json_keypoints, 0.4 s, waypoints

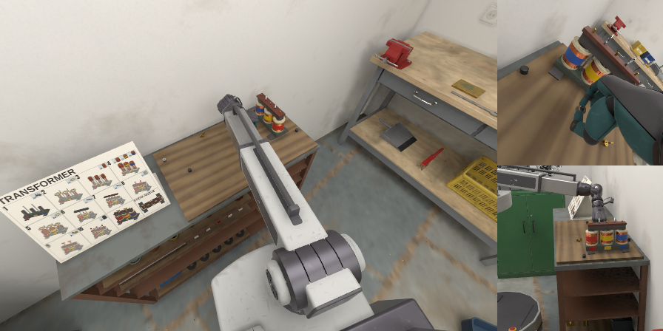R 750 -92 66, 0 1 -100, 25 -97 -1, 0, tips 18 35 105, 19 59 104, 7 32 73, -8 28 67, -16 30 58. Base. Camera 22 149 837, 54 -18 -82, -32 -95 0
{"arm": {"points": [749.4, -92.8, 185.6, 747.0, -82.5, 65.6, 752.1, -101.8, 65.5], "thumb": [17.7, 34.6, 104.7], "index": [18.8, 58.8, 104.0], "middle": [6.6, 31.8, 73.1], "ring": [-7.9, 28.0, 66.8], "little": [-16.5, 30.4, 57.8]}, "base": [0.0, 0.0, 0.000]}

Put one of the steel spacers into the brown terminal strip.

{"arm": {"points": [748.5, -160.3, 270.4, 745.4, -148.4, 150.6, 750.6, -168.3, 150.2], "thumb": [17.9, 41.2, 100.2], "index": [20.1, 51.2, 100.1], "middle": [6.6, 33.0, 69.6], "ring": [-7.9, 28.1, 62.9], "little": [-16.2, 30.9, 57.4]}, "base": [0.2, 0.2, 0.000]}
